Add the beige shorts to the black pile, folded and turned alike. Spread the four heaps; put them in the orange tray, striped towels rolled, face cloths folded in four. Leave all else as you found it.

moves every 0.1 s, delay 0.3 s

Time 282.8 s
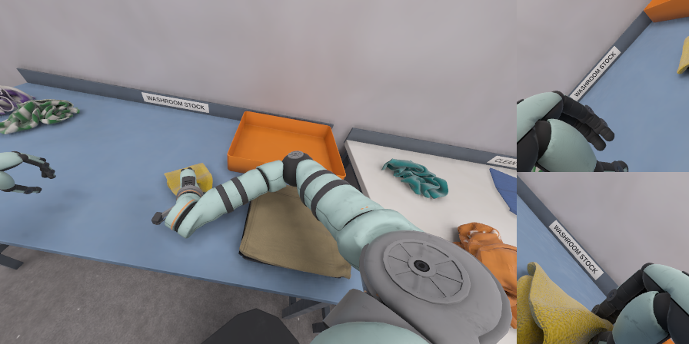C545 R458614342487581557481441579002t503526603i518537604m503544608e535578328 L387590313503597526488526404023t513479604i518443605m503444605e378556206 E466535

R502502492502500501500e501512494
R503502493502500500500e501511495
R503502492e501512495
R502502493501500501500e501511494
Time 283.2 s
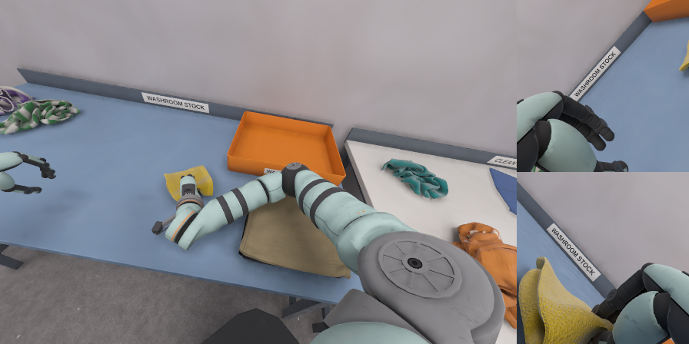C545 R458616338486578561482438576002t503526603i518537604m503544608e536585325 L387590313503597526488526404023t513479604i518443605m503444605e378555206 E466535

R502501496
R502500498501500500500
hold
hold
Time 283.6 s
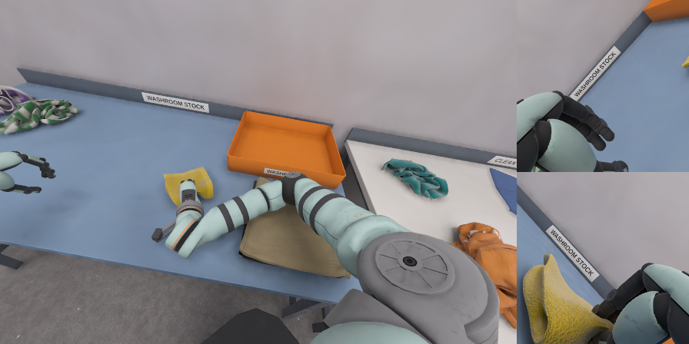C545 R459617335485577562483436575002t503526603i518537604m503544609e537591322 L387590313503597526488526404023t513479604i518443605m503444605e378555206 E466535

Rt514540479
Rt513535484i497483490m501484490
Rt511516495i500501499m500501497
Rt510496500i501518502m500512498
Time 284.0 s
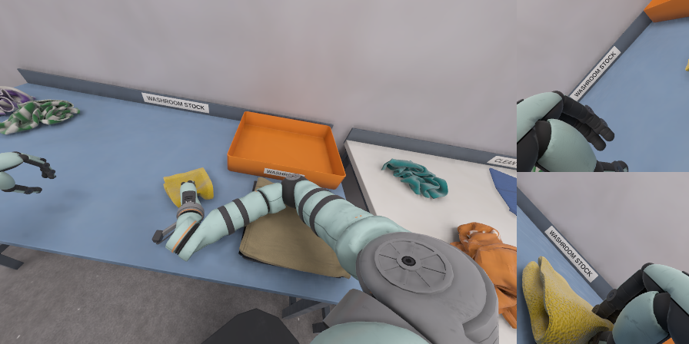C545 R459618335485576563483435574002t503526603i518537604m503544609e537591322 L387590313503597526488526404023t513479604i518443605m503444605e378555206 E466535

Rt510491501i501521502m500515497
Rt511488501i499522499m500514496
Rt507489501i498515499m500511497
Rt503494500i499505499m500503499
Rt499499501m500499501
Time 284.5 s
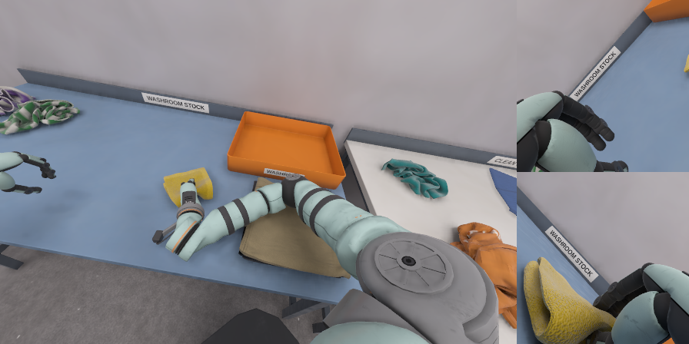C545 R459618335485576563482436574016t509525603i519551606m503555607e537591322 L387590313503597526488526404023t513479604i518443605m503444605e378555206 E466535

Rt498506500i500499500m500501501
Rt498513498i500496500m500499500
Rt500520496i500492499m500497499
Ri500491499
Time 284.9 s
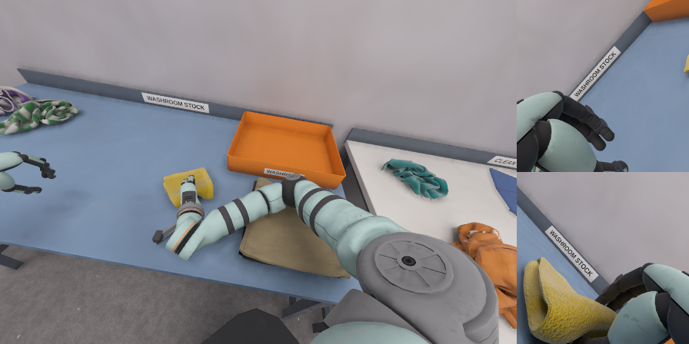C545 R459618335485576563483436574036t515515604i517563605m503563604e537591322 L387590313503597526488526404023t513479604i518443605m503444605e378555206 E466535

Rt500509498i500494499
Rt500501500i500498500m500498500
Rt500499500i500499500
Rt500498501i500501500
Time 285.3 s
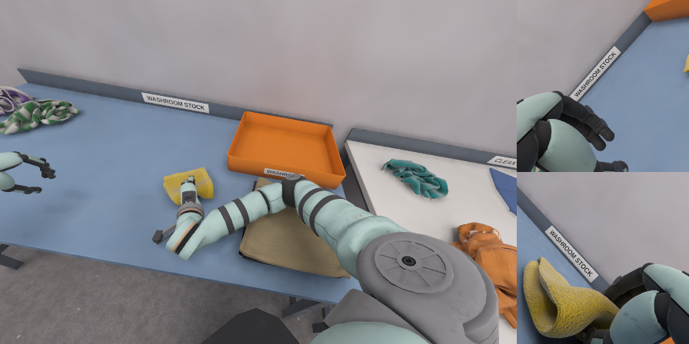C545 R459618335485576563483436574019t513529603i517558604m503561604e537591322 L387590313503597526488526404023t513479604i518443605m503444605e378555206 E466535

Rt500498501m500500501
Rt500497501i500501500
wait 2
R502496497
R503494494i500501501e501506497
R503493493t500499501e502509495
R503492493e502508495
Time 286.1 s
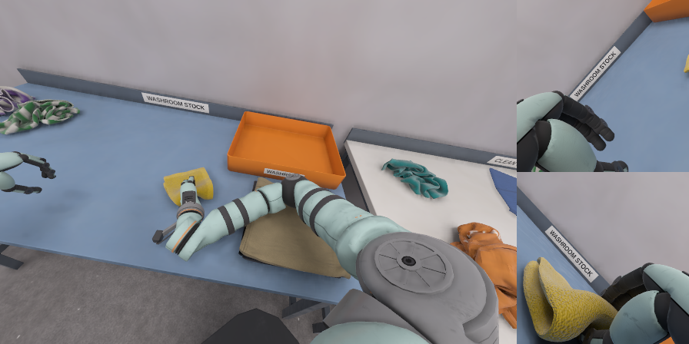C545 R459618335485576563483435574021t513526604i518558605m503560605e537591322 L387590313503597526488526404023t513479604i518443605m503444605e378555206 E466535

R503492493e501507495
R503493493t500501500i500499500e501508495
R503493493m500499500e501508495
R505492494500500500500i500498500e503506496
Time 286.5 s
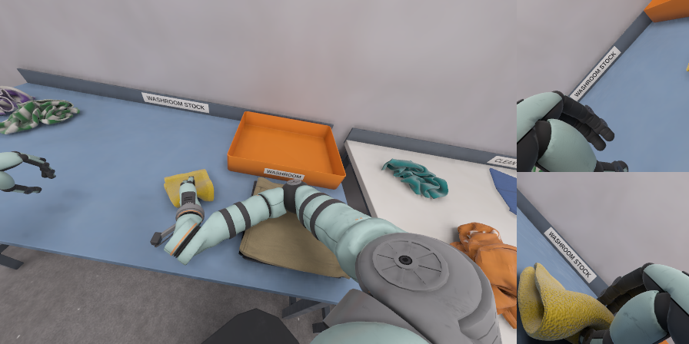C545 R460615332485577563483436575023t513525605i518560606m503560605e538595320 L387590313503597526488526404023t513479604i518443605m503444605e378555206 E466535

R510487497497497499500e510497504
R515482500494494498500
R517479502493493497500
R518479503493493497500m500499500
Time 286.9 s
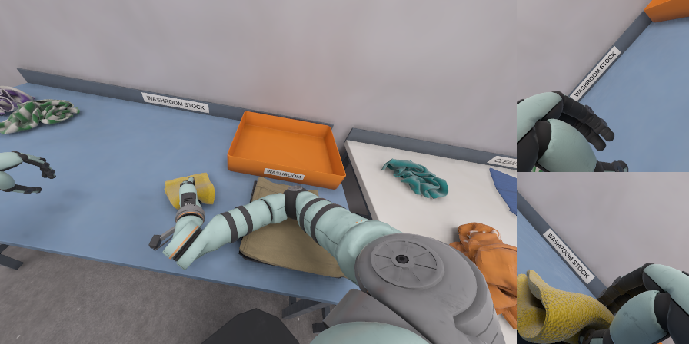C545 R462612329485577562482437575022t513525605i518559606m504559605e539599318 L387590313503597526488526404023t513479604i518443605m503444605e378555206 E466535

R517480503494493497500e522476515
R517480502494493497500t500502500
R517479502493493497500
R517479502493492497500
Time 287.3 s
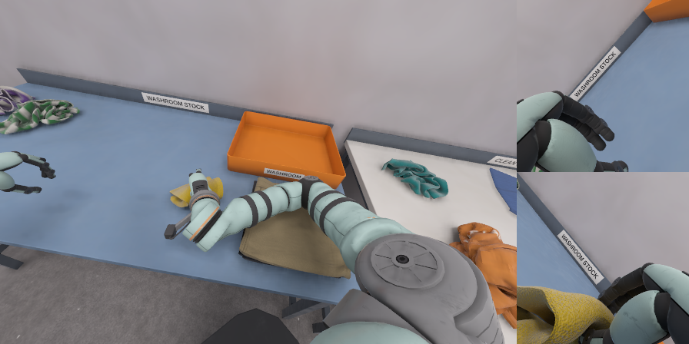C545 R469604330482584551471446579021t513525605i518558606m504559606e548593323 L387590313503597526488526404023t513479604i518443605m503444605e378555206 E466535

R517479502493492497500i500499500m500499500
R517479502493493497500
R517479502493493497500
R518480503493493497500t499502499i500498499e528468501
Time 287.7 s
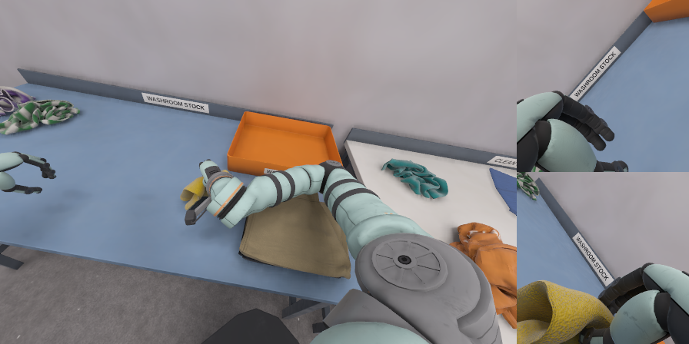C545 R476596331481589540459455579020t513526605i518558606m504559606e558582328 L387590313503597526488526404023t513479604i518443605m503444605e378555206 E466535

R521482505495494498500 L501498499
R525483506497494498500
R527484507497494498500t500501500
R527485508497495498500
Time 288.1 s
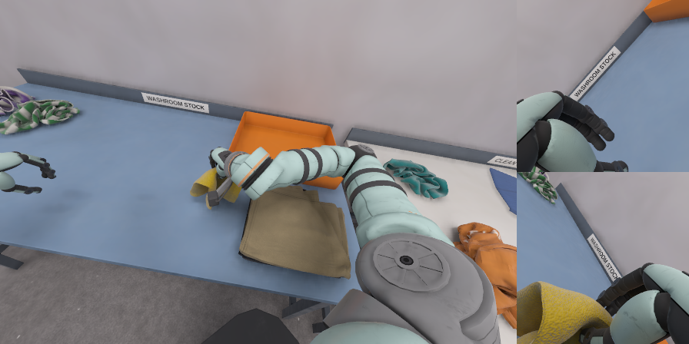C545 R484587332481594529448466578019t513527605i518557605m504558606e571568329 L387590313503597526488526404023t513479604i518443605m503444605e378555206 E466535

R527485508498495498500
R527484508498495498500
R527484508498495499500
R525485507498495499500
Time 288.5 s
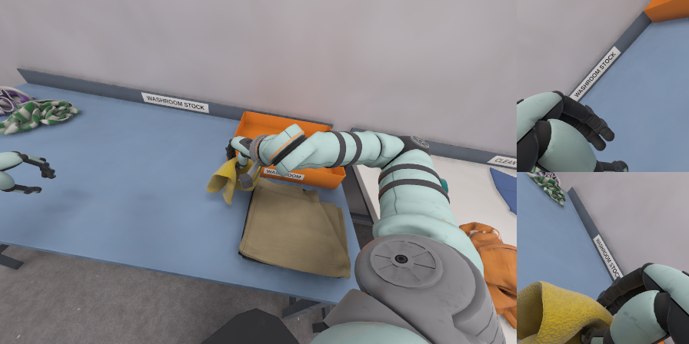C545 R495581335482595523441470575018t513527605i518556605m504558606e588555323 L387590313503597526488526404023t513479604i518443605m503444605e377555206 E466535

R515490503498496499500
hold
hold
Rt500492500i500504501m500502500
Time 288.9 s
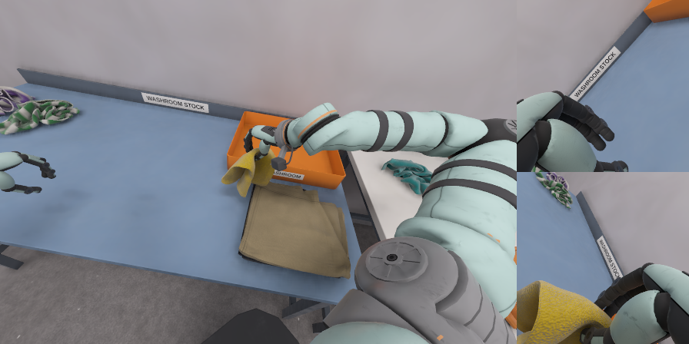C545 R506575339482596520434474571018t513527605i518556605m504558606e603535309 L387590313503597526488526404023t513479604i518443605m503444605e377555206 E466535

Rt500490500i500505501m500503500
hold
Ri500502500
hold
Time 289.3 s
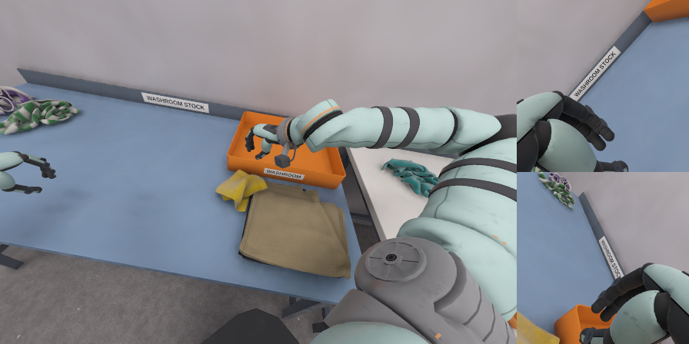C545 R506575339482597518434474570021t513525605i518558605m504558606e604532307 L387590313503597526488526404023t513479604i518443605m503444605e377555206 E466535

hold
hold
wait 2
B500504495
B501512485
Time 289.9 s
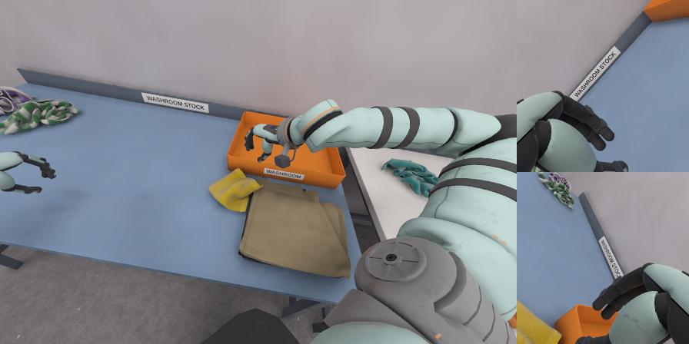C545 R506575339482597519434474570031t513518604i518561606m503561606e604532307 L387590313503597526488526404023t513479604i518443605m503444605e377555206 E466535

B502523474
B503533462
B505542452
B506549443
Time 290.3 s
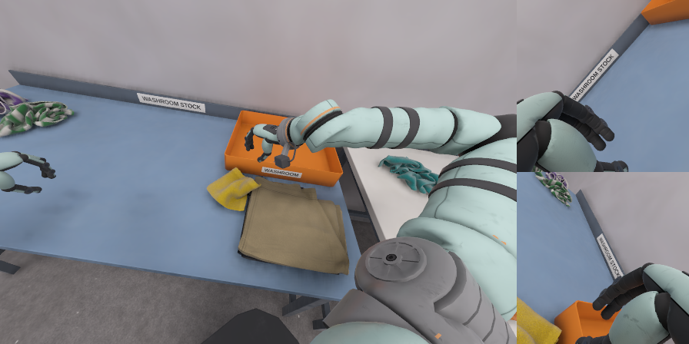C546 R506575339482597518434474571031t513518604i518561606m503561606e602532308 L387589313502597526488526404023t513479604i518443605m503444605e377555205 E466535

B507555435
B507560430
B508563427
B509564425
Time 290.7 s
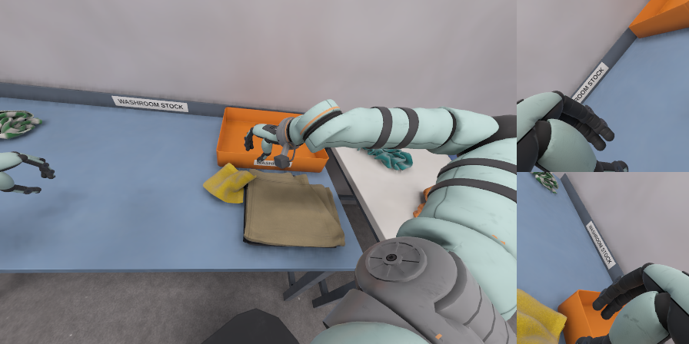C545 R506575339482597519434474570031t513518604i518561606m503561606e603533312 L387590313503597526488526404023t513479604i518443605m503444605e380555204 E466535

B509563425
B508561428
B507557433
B506552440
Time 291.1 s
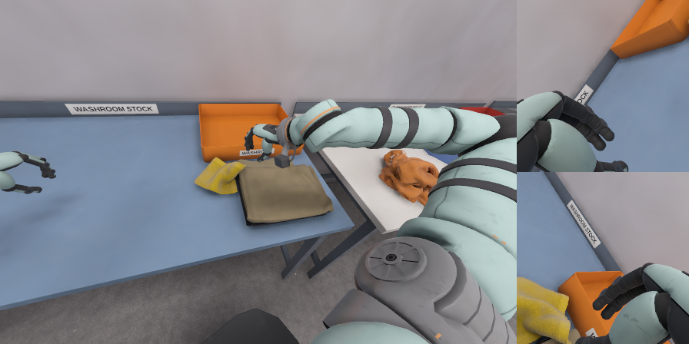C545 R506575339482597519434474570031t513518604i518561606m503561606e603532312 L387590313503597526488526404023t513479604i518443605m503444605e380555205 E466535

B505545448
B504536458
B503527469
B501517480
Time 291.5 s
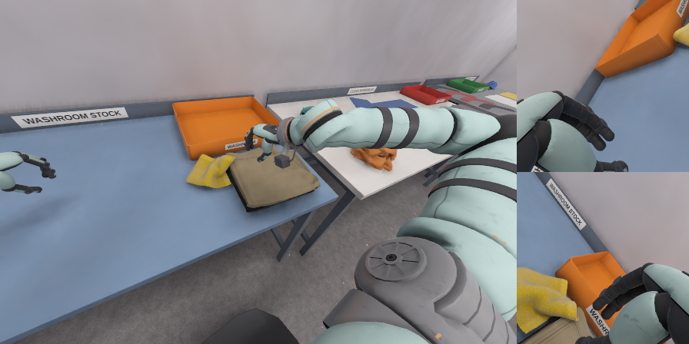C545 R506575339482597519434474570031t513518604i518561606m503561606e604532311 L387590313503597526489526404023t513479604i518443605m503444605e380555206 E466535

R504499501
hold
hold
hold
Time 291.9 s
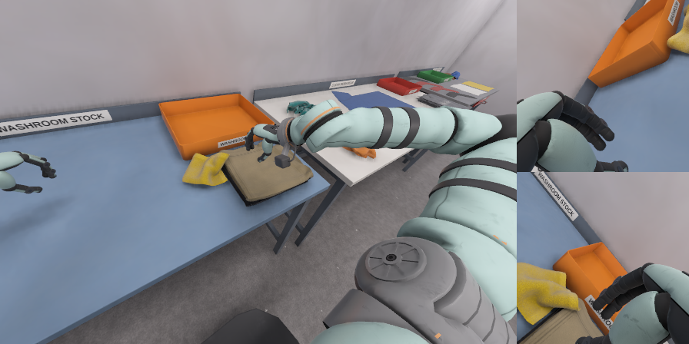C545 R506575339483597519434475570031t513518604i518561606m503561606e605532308 L388590313503597526489526404023t513479604i518443605m503444605e379555207 E466535

hold
hold
hold
hold
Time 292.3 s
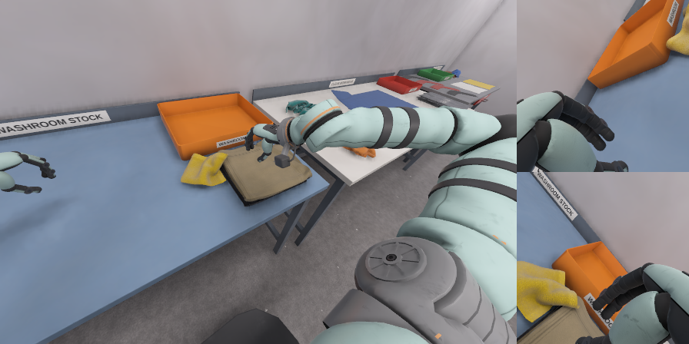C545 R506575339482597518434474570031t513518604i518561606m503561606e603532307 L387590313503597526488526404023t513479604i518443605m503444605e377555206 E466535

hold
E508503
E532510
E564520
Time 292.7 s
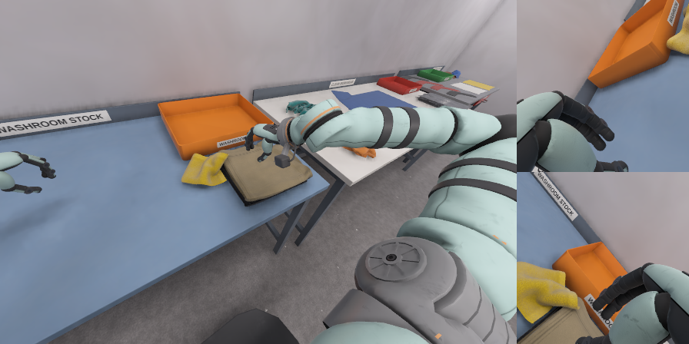C545 R506575339482597519434474570031t513518604i518561606m503561606e604532307 L387590313503597526488526404023t513479604i518443605m503444605e377555206 E466535

E593528
E606532
E598529
E572521
